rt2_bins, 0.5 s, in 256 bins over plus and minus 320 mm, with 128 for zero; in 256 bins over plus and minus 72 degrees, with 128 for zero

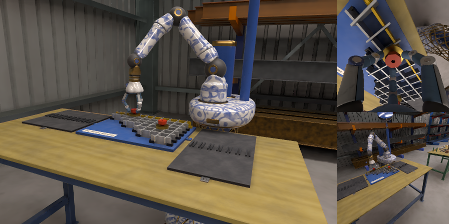R 239 -377 929, 0 0 -100, -43 90 0, 45, tips 0 -31 147, 27 15 146, -26 15 146. Base. Camera 1283 234 1207, -90 -36 -23, -38 93 3

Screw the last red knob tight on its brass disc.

0 128 128 128 128 128 128 195 128 130 128 128 128 128 130 126 128 128 128 128
